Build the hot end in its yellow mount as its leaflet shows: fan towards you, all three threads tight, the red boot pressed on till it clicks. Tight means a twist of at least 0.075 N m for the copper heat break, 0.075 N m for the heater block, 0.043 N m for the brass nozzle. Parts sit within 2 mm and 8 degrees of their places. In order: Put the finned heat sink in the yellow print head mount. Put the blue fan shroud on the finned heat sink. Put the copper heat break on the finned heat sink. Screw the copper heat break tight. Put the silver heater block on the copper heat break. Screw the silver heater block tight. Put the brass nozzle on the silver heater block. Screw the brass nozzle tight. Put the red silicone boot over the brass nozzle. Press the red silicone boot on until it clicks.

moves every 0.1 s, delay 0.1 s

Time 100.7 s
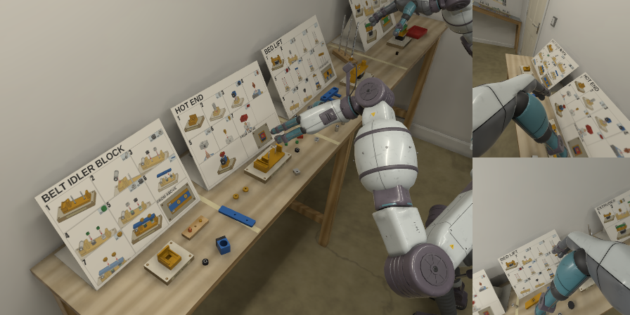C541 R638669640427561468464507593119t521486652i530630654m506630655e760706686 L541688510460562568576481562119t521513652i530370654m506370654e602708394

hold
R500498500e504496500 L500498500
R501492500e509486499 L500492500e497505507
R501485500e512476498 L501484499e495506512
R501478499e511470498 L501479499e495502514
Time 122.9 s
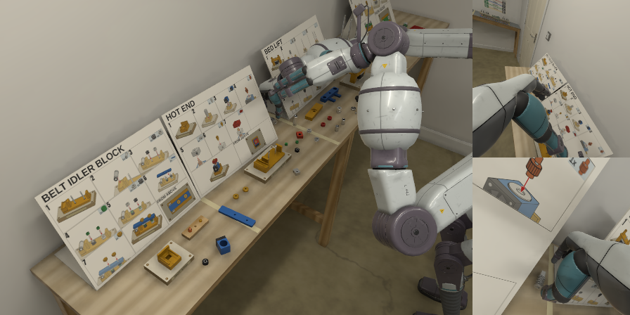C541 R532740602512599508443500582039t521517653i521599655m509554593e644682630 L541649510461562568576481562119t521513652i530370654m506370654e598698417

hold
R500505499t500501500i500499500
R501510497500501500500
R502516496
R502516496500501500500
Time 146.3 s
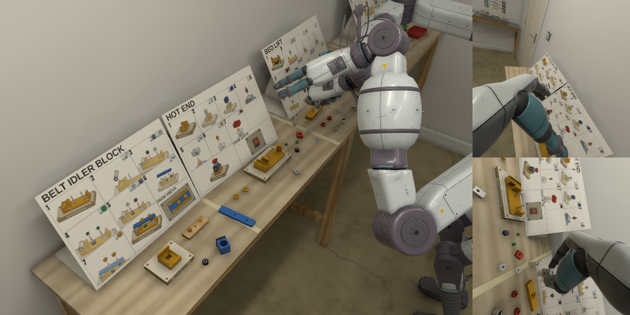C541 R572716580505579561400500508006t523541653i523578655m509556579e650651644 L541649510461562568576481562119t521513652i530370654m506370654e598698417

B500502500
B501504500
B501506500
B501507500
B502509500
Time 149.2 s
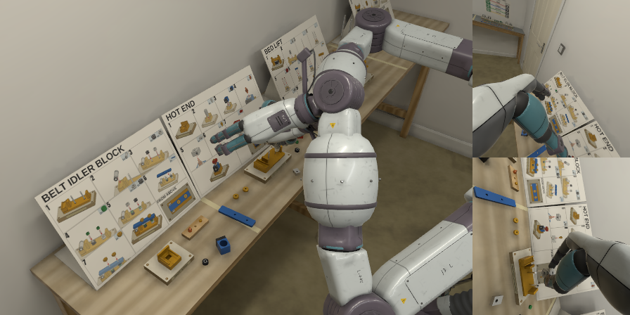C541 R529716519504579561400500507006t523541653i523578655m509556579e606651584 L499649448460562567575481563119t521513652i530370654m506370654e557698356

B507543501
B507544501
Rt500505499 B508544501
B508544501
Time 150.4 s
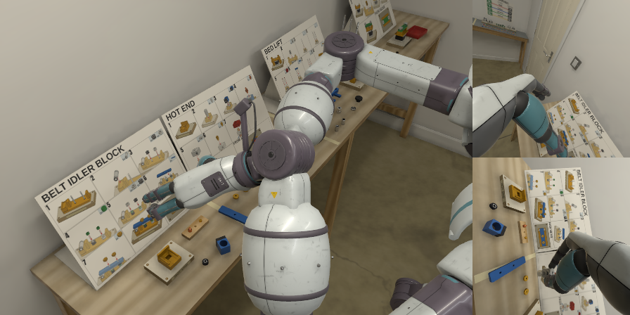C541 R498716473504579561400500506006t522541653i523578655m509556579e574651539 L468649402459562567575481564119t521513652i530370654m506370654e527698311

B508542501
B508541501
B507541501
B507540501
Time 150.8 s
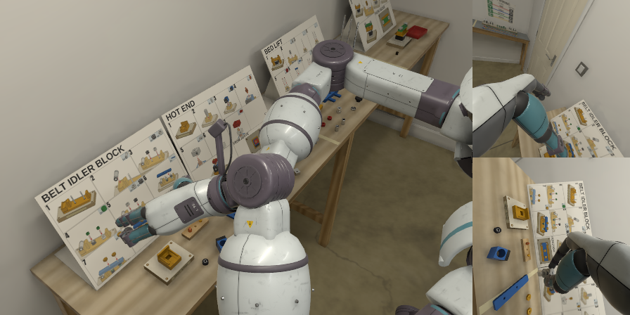C541 R488716459504579561400500506006t522541653i523578655m509556579e564651525 L458649387459562567575481564119t521513652i530370654m506370654e518698296

B507539501
B506537501
B506537501
B506535501
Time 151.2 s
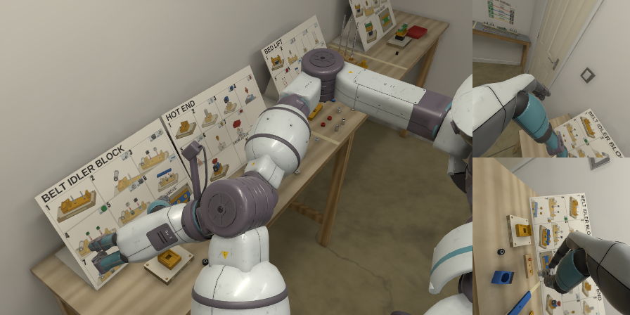C541 R479716445504579562400500506006t522541653i523578655m509556579e555651511 L450649374459562567574481564119t521513652i530370654m506370654e509698283

B506534501
B506533501
B506532501
B506530501
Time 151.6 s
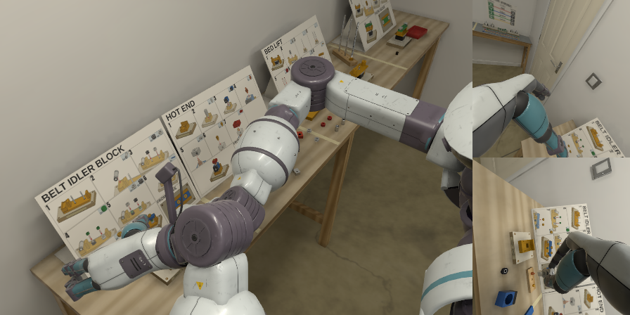C541 R471716434503579562400500505006t522541653i523578655m509556579e547651500 L442649362459562567574481564119t521513652i530370654m506370654e502698271

B505528500
B504527500
B504526501
B504524501
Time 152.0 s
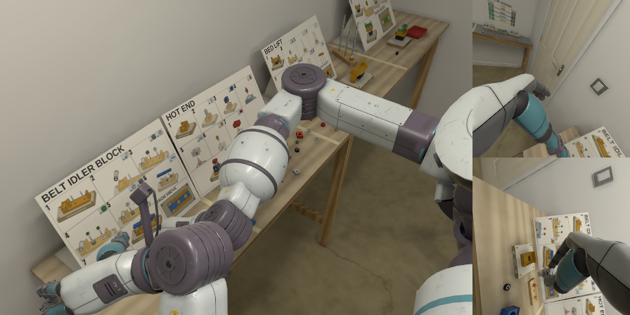C541 R465716424503579561400500505006t522541653i523578655m509556579e540651490 L436649352459562567574481564119t521513652i530370654m506370654e496698262

B504522501
B504520500
B504518500
B503516500
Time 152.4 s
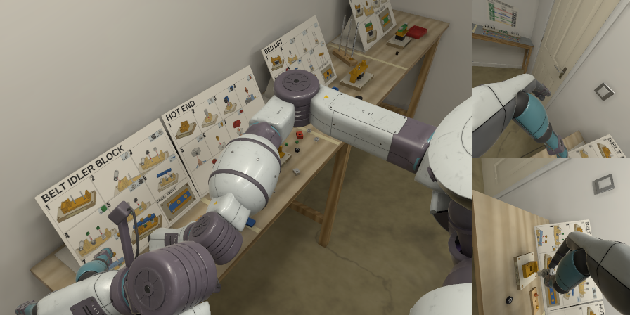C541 R460716417503579562400500505006t522541653i523578655m509556579e535651483 L431649345459562567574481564119t521513652i530370654m506370654e491698255

B502515501
B502513501
B502511500
B502509500
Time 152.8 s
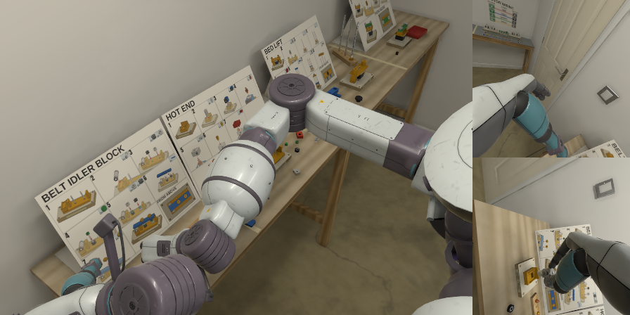C541 R457716412503579562400500505006t522541653i523578655m509556579e532651479 L428649340458562567574481564119t521513652i530370654m506370654e488698250

B501507500
B501505500
hold
hold
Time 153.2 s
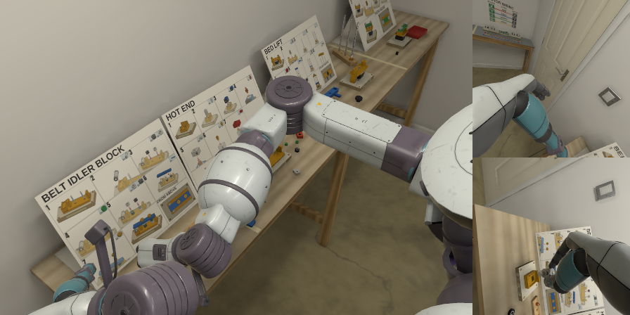C541 R455716410503579562400500505006t522541653i523578655m509556579e531651477 L427649338458562567574481564119t521513652i530370654m506370654e487698248

hold
R500501503
R499503505
R498507510499500500500
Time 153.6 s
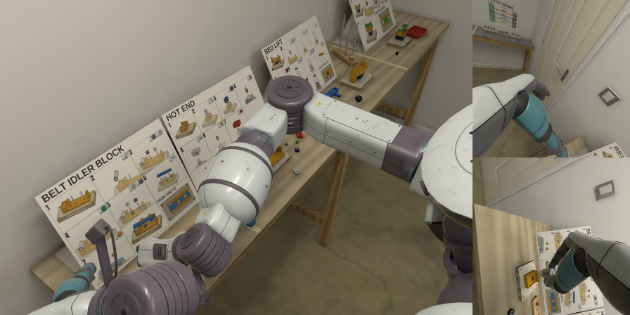C541 R455717411503579561400500505006t522541653i523578655m509556579e532651477 L427649339458562566574481564119t521513652i530370654m506370654e487698248

R497511515
R496515522498500501500
R495518526
R495521528498500501500t500506498e515510516
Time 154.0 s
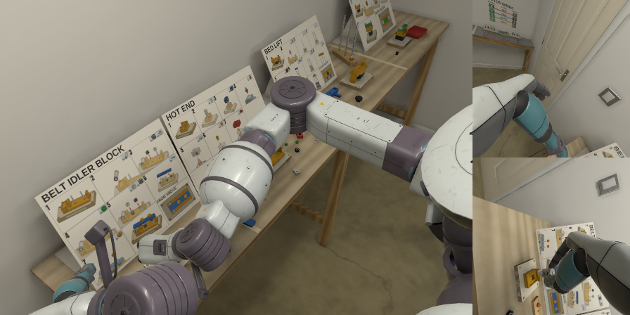C541 R454722419503580560400500505006t522541653i523578655m509556579e536655483 L427649339458562567574481564119t521513652i530370654m506370654e487698248

R495522525498500501500e514508515
R496520518498500502500
R498518512
R499514506
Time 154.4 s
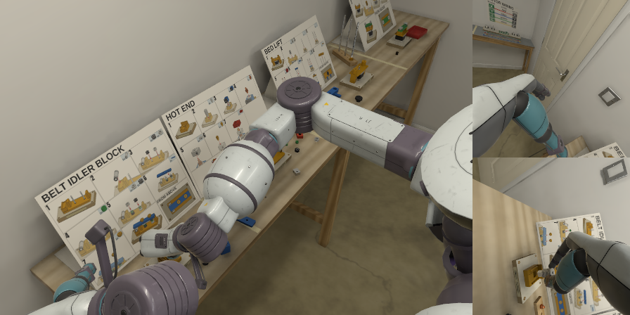C541 R452731427502581558400498505006t522541653i523578655m509556579e540658487 L427649339458562566574481564119t521513652i530370654m506370654e487698248

R500510502
hold
R500501500
hold
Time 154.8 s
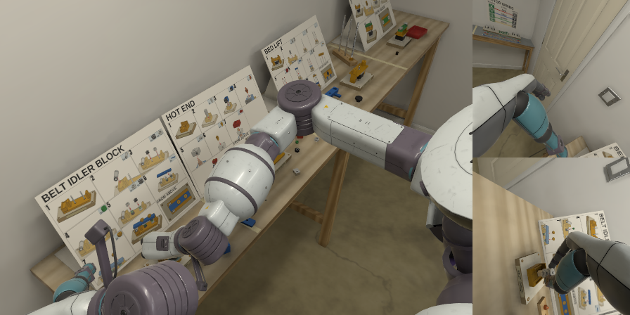C541 R452733428501581558400498505006t522541653i523578655m509556579e541660487 L427649339458562566574481564119t521513652i530370654m506370654e487698248

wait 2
R500501501499500500500
R499502501499501501500
R499502502
R499502502
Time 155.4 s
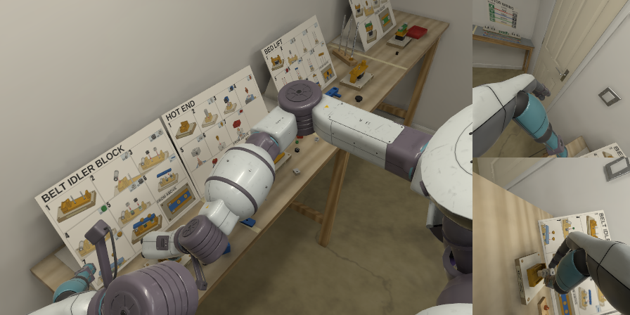C541 R452734428501582557400497506006t522541653i523578655m509556579e541661488 L427649339458562566574481564119t521513652i530370654m506370654e487698248

R499502503
R499502503
R499502503
R499502502
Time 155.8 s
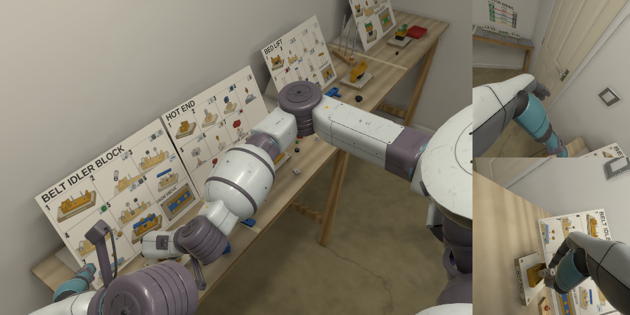C541 R451734429501582557400497506006t522541653i523578655m509556579e541661488 L427649339458562566574481564119t521513652i530370654m506370654e487698248

hold
R500501499
R500502499
R501502499
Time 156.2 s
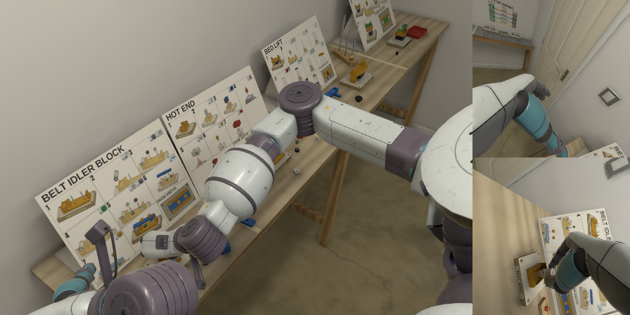C541 R451735429501582557400497506006t522541653i523578655m509556579e541662488 L427649339458562566574481564119t521513652i530370654m506370654e487698248

hold
hold
hold
R500502500
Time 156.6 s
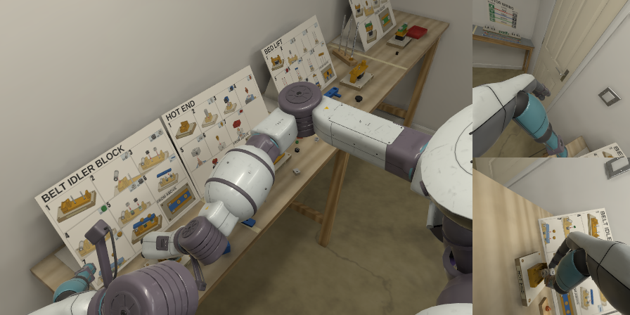C541 R451735429501582557400497506006t522541653i523578655m509556579e541662488 L427649339458562566574481564119t521513652i530370654m506370654e487698248

R500503500
R500504500
R500504500e499498499
hold
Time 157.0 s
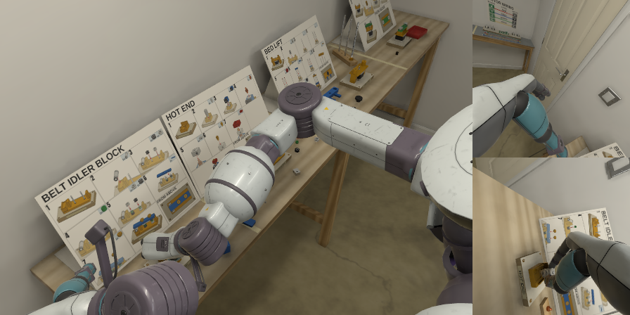C541 R451737429501582557400497506006t522541653i523578655m509556579e541662488 L427649339458562566574481564119t521513652i530370654m506370654e487698248

hold
Rt502505499
R500501500i501494498
Rt501505499
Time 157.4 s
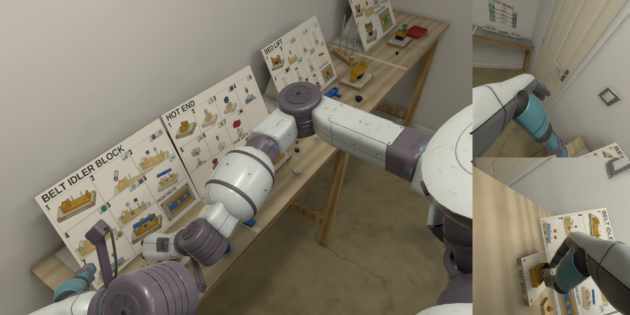C541 R451737429501582557400497506006t522541653i523578655m509556579e541662488 L427649339458562566574481564119t521513652i530370654m506370654e487698248

Ri501495499
Rt500507498i501494499
Rt500503499i500497499
Rt500499500i500500499
hold
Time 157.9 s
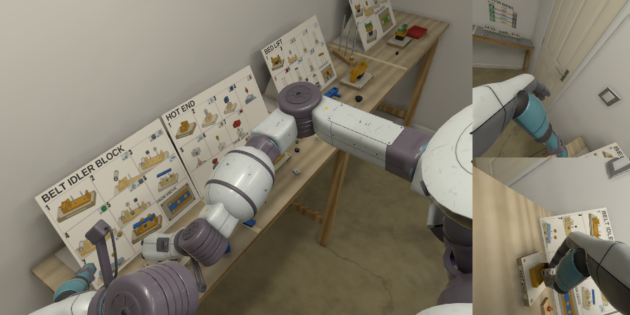C541 R451737429501582557400497506007t522540653i523578655m509556579e541662488 L427649339458562566574481564119t521513652i530370654m506370654e487698248

Rt500499500i500501500
hold
Rt501499500i500502500
Rt500494500i499506500m500500501
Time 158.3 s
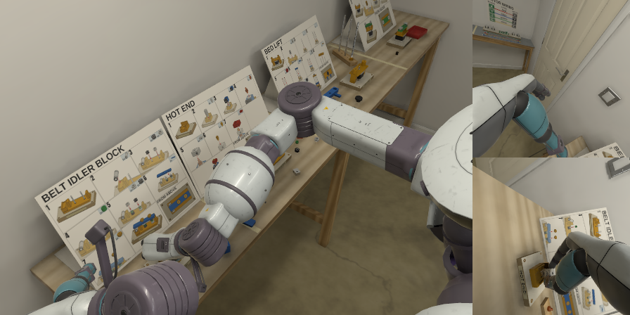C541 R451737429501582557400497506009t522539653i523579654m509556579e541662488 L427649339458562566574481564119t521513652i530370654m506370654e487698248

Rt500492500i499509500m500499506
Rt499493500i499509500m500498509
Ri499504500m500499509
Ri500499500m499500507
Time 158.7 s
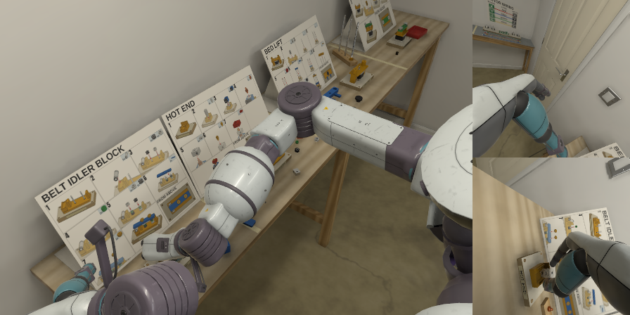C541 R451737429501582557400497506020t522531653i522589654m509554587e541662488 L427649339458562566574481564119t521513652i530370654m506370654e487698248

hold
hold
R500494500t499494500i499504500m500500501
R500487500500499500500t499493500m500500501
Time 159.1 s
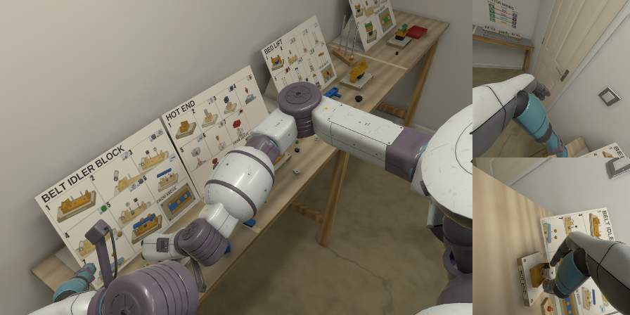C541 R451737429501582557400497506021t522530653i522588654m508554592e541662488 L427649339458562566574481564119t521513652i530370654m506370654e487698248

R502478500499495500500
R505474502499490500500t500498500
R510473505498483500500e528479526
R516477507497477499500
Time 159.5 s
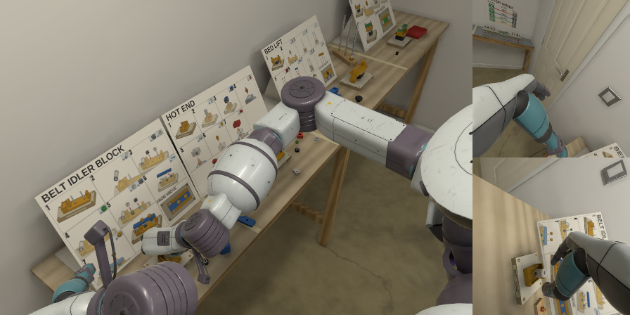C541 R452728429495582557400497496029t521524653i522592654m508554593e547656494 L427649338458562567574481564119t521513652i530370654m506370654e487698248

R520481509496473498500
R522484510495472498500
R523488510495471498500e556488533
R523492510496470497500e555486529
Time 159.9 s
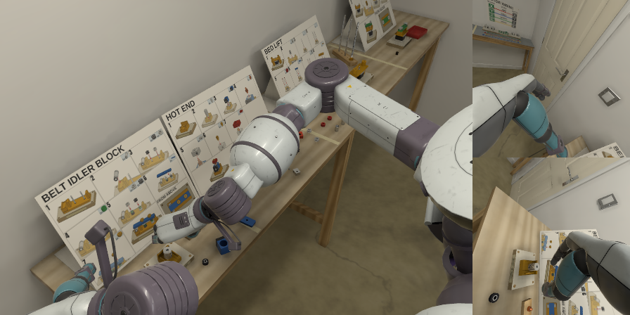C541 R459721432478585548408498461029t521524653i522592654m508554593e567650507 L427649339458562567574481564119t521513652i530370654m506370654e487698248

R523495511496470497500e552485524
R523498511496471496500e546485519
R522501511496471496500e541482515
R520501510496471496500e530472508
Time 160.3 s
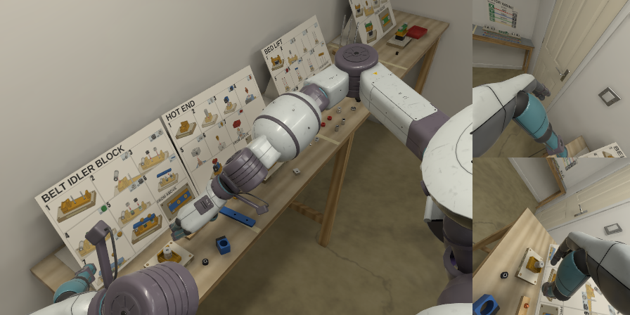C541 R468719435464587533432499427029t521524653i522592654m508554593e585644515 L427649339458562567574481564119t521513652i530370654m506370654e487698248

R517502510497474497500e522473504 Le501498500
R514503509498478497500e515486503 Le501501500
R514506508498479496500e512509504
R514508509498478496500e513529506
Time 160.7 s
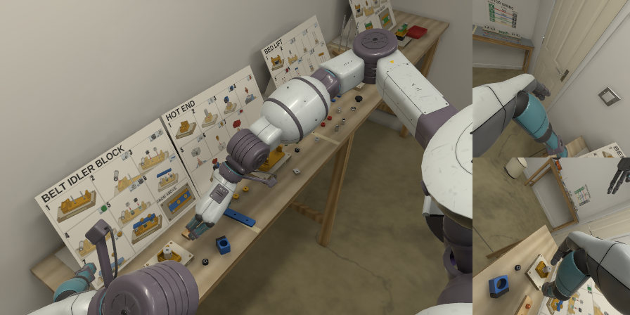C541 R475720438458589517461499408029t521524653i522592654m508554593e593639517 L427649338458562567574481564119t521513652i530370654m506370654e487698248

R516510509499475496500e511536506
R517513510499473495500e506532504
R518515509500472495500e499525501
R516516508500472496500e495520499
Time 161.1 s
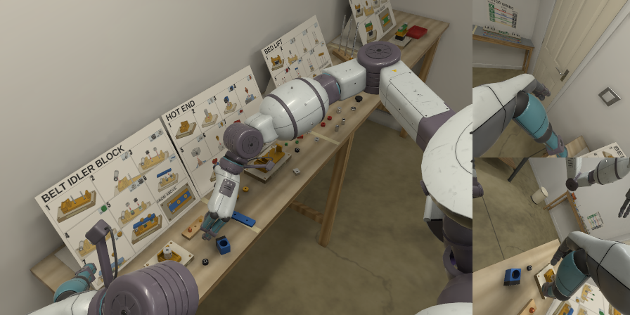C541 R482724441460592502494500400029t521524653i522592654m508554593e597651519 L427649339458562566574481564119t521513652i530370654m506370654e487698249

R516519507500472496500e489516497
R513520507500476496500e486513496
R510520505501480496500e485509496
R506517503501486497500
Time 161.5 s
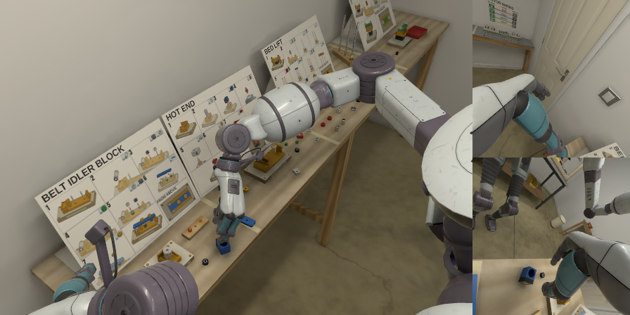C541 R488731443465593489529499404029t521524653i522592654m508554593e593657518 L427649339458562566574481564119t521513652i530370654m506370654e487698248

R503512501501492498500
R501507501501496498500
hold
hold
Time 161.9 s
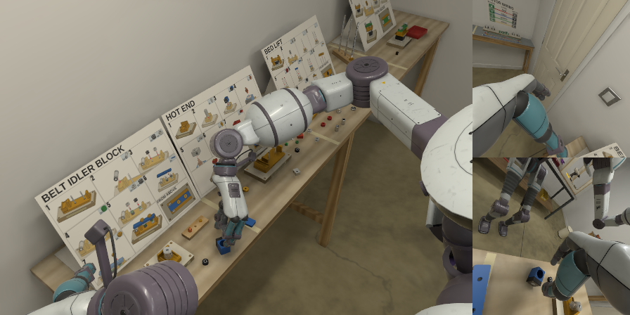C541 R489735444469594486540500408029t521524653i522592654m508554593e590658517 L427649339458562566574481564119t521513652i530370654m506370654e487698248

R500500500
hold
hold
R500506501t500497500i499503500
R500512502
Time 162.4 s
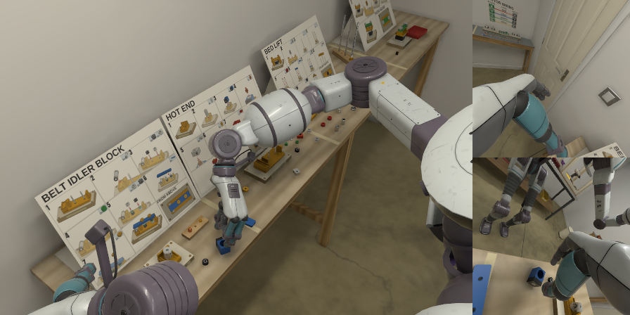C541 R489736444469594486540500408030t521523653i522592654m508554593e590658517 L427649339458562566574481564119t521513652i530370654m506370654e487698248

R500517502500499500500i500502500
R500518502
R500518501500499500500e498506499
R500515501e497503499
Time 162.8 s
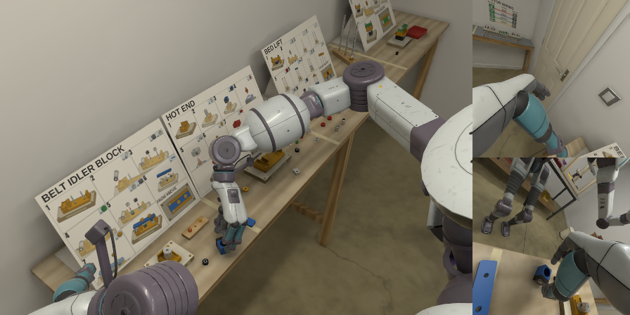C541 R489743445469594486541500409033t521521653i522594654m508554593e589662517 L427649339458562566574481564119t521513652i530370654m506370654e487698248

R500509500
R500505500t501502500i500499500
Rt500505500i500496500
Rt500505500
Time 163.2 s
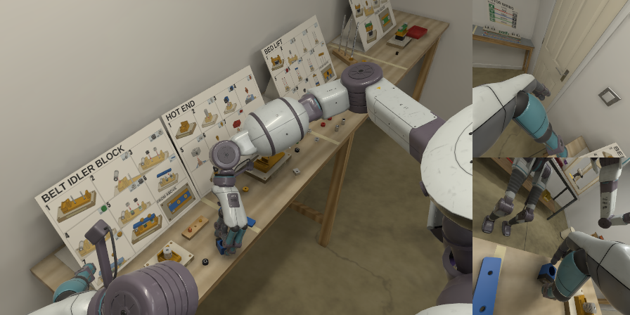C541 R489746445469594486541500409030t521523653i522593654m508554593e589662516 L427649339458562566574481564119t521513652i530370654m506370654e487698248

Rt500504500i500496500
Rt500503500i500496500
Rt500503500i500496500
Rt500503500i500496500
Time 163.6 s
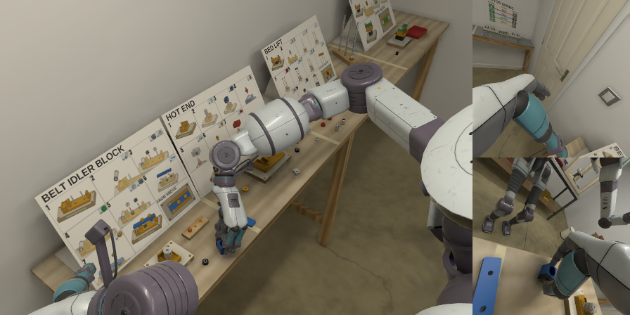C541 R489746445469594486541500409023t521528653i522588654m508554592e589662516 L427649339458562566574481564119t521513652i530370654m506370654e487698248

Rt500503500i500496500
Rt500499500i500499500
Rt500503499i500497499
Rt501508499i501493499m500500496
Rt501512498i501490498
Rm500500496
Rt501511498i502489498m500500496
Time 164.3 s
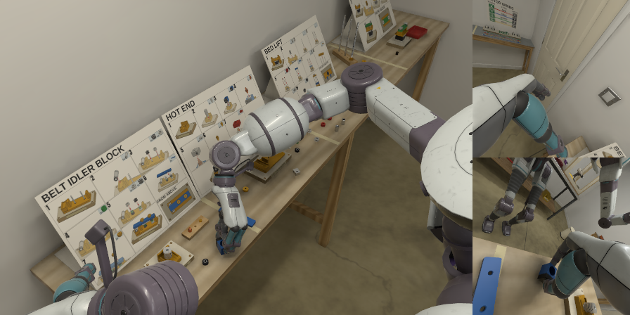C541 R489746445469594486541500409020t522530653i522586654m508555589e589662516 L427649339458562566574481564119t521513652i530370654m506370654e487698248

Rm500500496
Rm500500496
Ri501489498m500500496
hold
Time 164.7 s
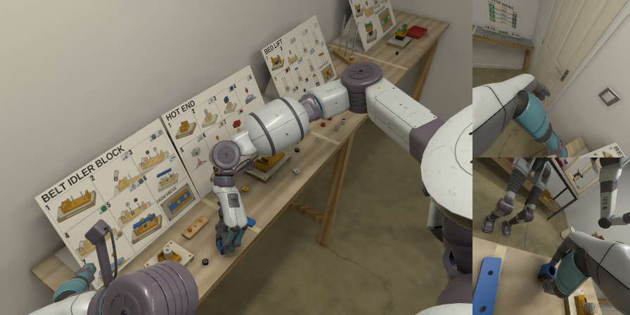C541 R489746445469594486541500409020t522530653i523586655m508555584e589662516 L427649339458562566574481564119t521513652i530370654m506370654e487698248

R500497500m500500496
R500491500
R499484500500503500500
R498478499500509500500m500501499
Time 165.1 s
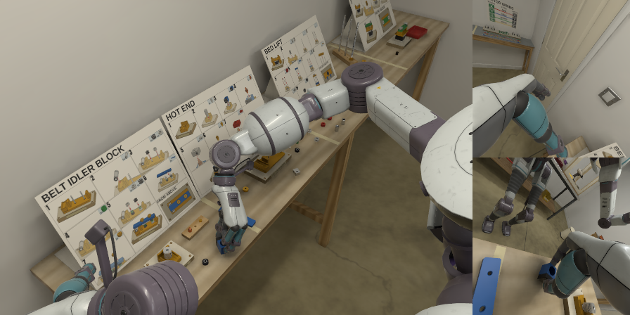C541 R489744445469594486541500409020t522530653i522586655m508555579e589661517 L427649339458562566574481564119t521513652i530370654m506370654e487698248

R496473497500515500500e512486504
R494470496500521500500e515481505
R492469495500525501500e514478504
R491470494500527501500
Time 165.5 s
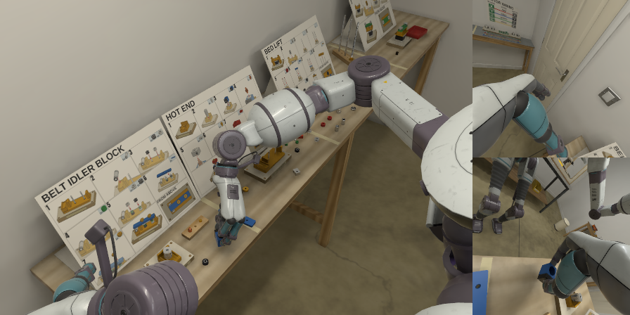C541 R487733444467594494519500402020t522530653i522586655m508556579e595654519 L427649339458562566574481564119t521513652i530370654m506370654e487698248

R489471494500528501500
R489474494500528500500
R488477494500528500500e502474499
R487478493500528501500e496470496
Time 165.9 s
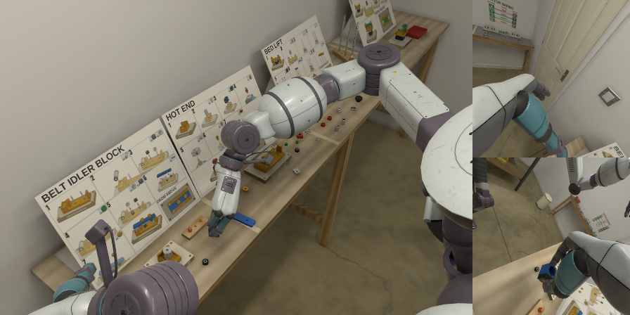C541 R483722442467594507480501402020t522530653i522586655m508556579e597645519 L427649339458562566574481564119t521513652i530370654m506370654e487698248

R487480493500527501500e494469495
R487482493500527501500e492474495
R487485493500527500500e487490495
R485485493500528500500e483499495
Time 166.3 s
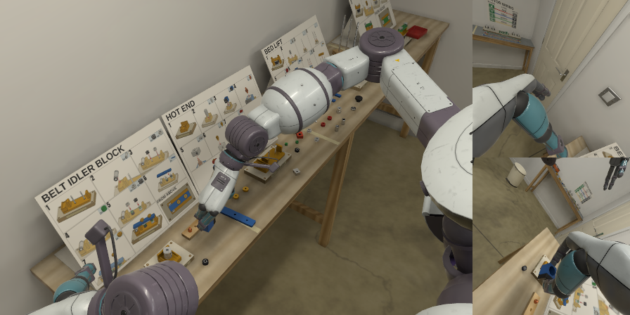C541 R478714440472594519445500417020t522530653i522586655m508556579e593635517 L427649338458562566574481564119t521513652i530370654m506370654e487698248

R483487492500529501500
R481489493501530501500
R481491492501530501500
R480494492501530501500e461494483
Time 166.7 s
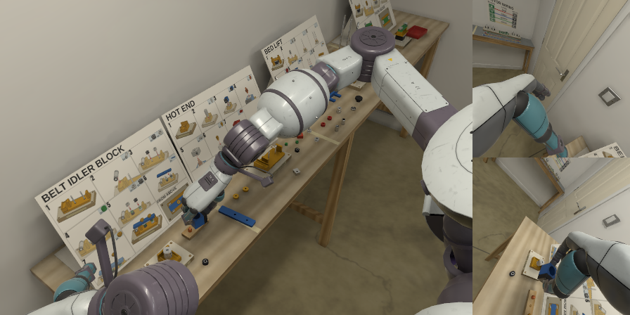C541 R471709437482594528416500445020t522530653i522586655m508556579e583635513 L427649339458562566574481564119t521513652i530370654m506370654e487698248

R479498492502530501500
R479501492502530501500
R480505492501530500500
R480510493501530500500e453501472
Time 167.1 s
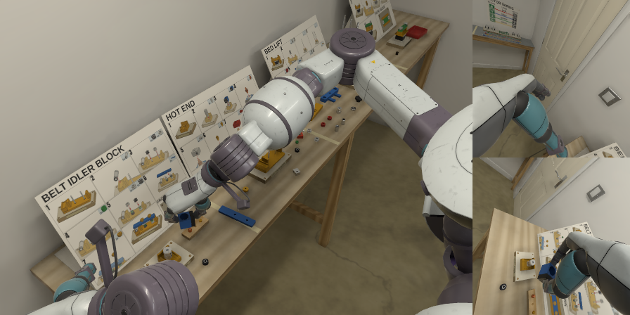C541 R464708434494594533401500484020t522530653i522586655m508556579e566634505 L427649339458562566574481565119t521513652i530370654m506370654e487698248

R481514493502530500500e453501469
R482516493502530500500e454506468
R483519493502529500500e457511468
R484524495501528500500e460514468
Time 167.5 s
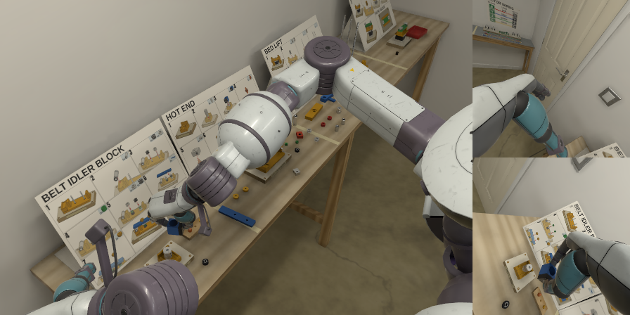C541 R457713432508594532403500525020t522530653i522586655m508556579e549637493 L427649338458562566574481565119t521513652i530370654m506370654e487698249

R486524496501526500500e464512468
R490525497501522499500e471509473
R493520498502516500500e478506478
R497516499502511500500
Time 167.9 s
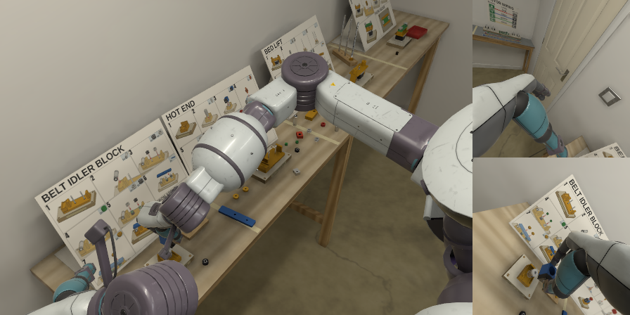C541 R452723430519594527417501556020t522530653i522586655m508556579e537640483 L427649339458562566574481565119t521513652i530370654m506370654e487698248

R498508499501506500500
R500504500
hold
hold
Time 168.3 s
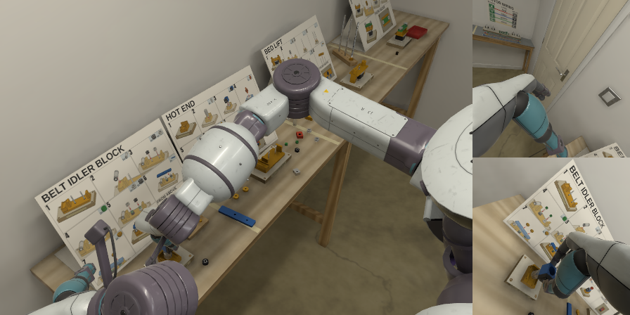C541 R452726430521594527421500562020t522530653i522586655m508556579e535642481 L427649339458562566574481564119t521513652i530370654m506370654e487698248

R500500500
hold
hold
R500503499
R500505497
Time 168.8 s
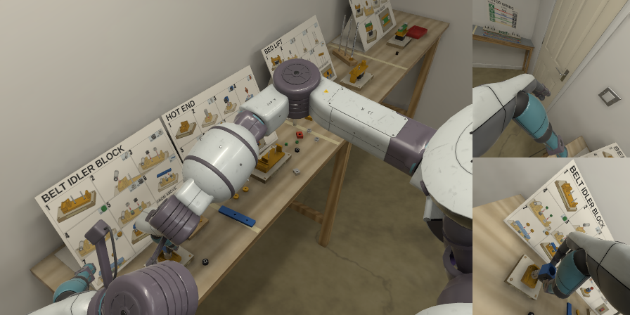C541 R452726430521594527421500562020t522530653i522586655m508556579e535642481 L427649339458562566574481564119t521513652i530370654m506370654e487698248

R500507496501500500500
R500506496
R500505499
R500503502
